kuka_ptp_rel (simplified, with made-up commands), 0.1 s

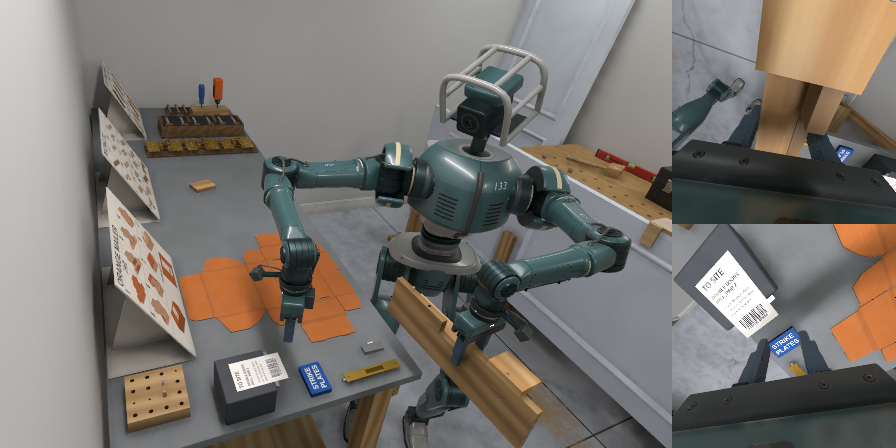R joints 95 68 -99 90 -89 86 -73, 469 -421 149, 0 -1 -100, -100 -8 0, 40. L joints 98 5 -99 72 -80 85 -79, 498 -28 180, 0 0 -100, 57 -82 0, 58. Torso joints 417. Base. Camera 1218 -369 889, -86 2 -52, -6 99 14

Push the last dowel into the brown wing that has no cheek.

L: GRIP(17.8)
SET_base({forward 3.1, left 0.0, turn_left 0.35})
